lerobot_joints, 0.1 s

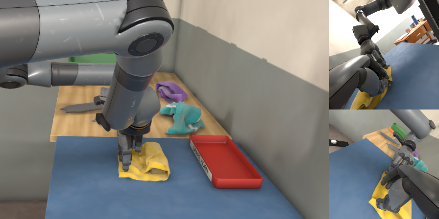R joints 103 21 -118 94 76 -9 34, 506 172 33, 1 1 -100, 25 97 1, 36, tips 17 22 123, 26 74 125, 6 74 125, -13 40 66. L joints 32 48 -19 66 116 -97 -92, 530 273 22, -10 -44 -89, 16 88 -45, 0, tips 19 -48 118, 25 -60 125, 6 -54 122, -14 -42 57. Torso joints 624. Camera 183 -753 494, 39 87 -30, 92 -38 10
{"right_j1.pos": 102.9, "right_j2.pos": 20.6, "right_j3.pos": -118.0, "right_j4.pos": 93.6, "right_j5.pos": 76.4, "right_j6.pos": -9.3, "right_j7.pos": 33.8, "right_grip.pos": 38, "right_thumb_x.pos": 17.0, "right_thumb_y.pos": 21.5, "right_thumb_z.pos": 123.2, "right_index_x.pos": 26.0, "right_index_y.pos": 74.2, "right_index_z.pos": 124.7, "right_middle_x.pos": 5.6, "right_middle_y.pos": 74.0, "right_middle_z.pos": 124.7, "right_ring_x.pos": -13.1, "right_ring_y.pos": 40.1, "right_ring_z.pos": 66.3, "left_j1.pos": 31.7, "left_j2.pos": 47.8, "left_j3.pos": -19.3, "left_j4.pos": 66.0, "left_j5.pos": 116.2, "left_j6.pos": -97.4, "left_j7.pos": -91.8, "left_grip.pos": 0, "left_thumb_x.pos": 18.8, "left_thumb_y.pos": -47.9, "left_thumb_z.pos": 118.4, "left_index_x.pos": 24.7, "left_index_y.pos": -60.0, "left_index_z.pos": 125.1, "left_middle_x.pos": 5.6, "left_middle_y.pos": -53.5, "left_middle_z.pos": 122.0, "left_ring_x.pos": -13.5, "left_ring_y.pos": -42.4, "left_ring_z.pos": 56.8, "t1.pos": 624.0}

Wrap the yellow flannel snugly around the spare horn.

{"right_j1.pos": 101.5, "right_j2.pos": 19.3, "right_j3.pos": -117.8, "right_j4.pos": 91.6, "right_j5.pos": 75.9, "right_j6.pos": -9.3, "right_j7.pos": 33.6, "right_grip.pos": 42, "right_thumb_x.pos": 16.9, "right_thumb_y.pos": 18.4, "right_thumb_z.pos": 123.1, "right_index_x.pos": 26.0, "right_index_y.pos": 75.5, "right_index_z.pos": 124.4, "right_middle_x.pos": 5.6, "right_middle_y.pos": 74.9, "right_middle_z.pos": 125.2, "right_ring_x.pos": -13.1, "right_ring_y.pos": 40.1, "right_ring_z.pos": 67.4, "left_j1.pos": 31.9, "left_j2.pos": 47.7, "left_j3.pos": -19.3, "left_j4.pos": 65.8, "left_j5.pos": 116.2, "left_j6.pos": -97.5, "left_j7.pos": -91.8, "left_grip.pos": 0, "left_thumb_x.pos": 20.8, "left_thumb_y.pos": -65.9, "left_thumb_z.pos": 109.0, "left_index_x.pos": 22.7, "left_index_y.pos": -39.9, "left_index_z.pos": 116.8, "left_middle_x.pos": 5.6, "left_middle_y.pos": -43.0, "left_middle_z.pos": 116.0, "left_ring_x.pos": -13.3, "left_ring_y.pos": -41.7, "left_ring_z.pos": 56.9, "t1.pos": 623.5}
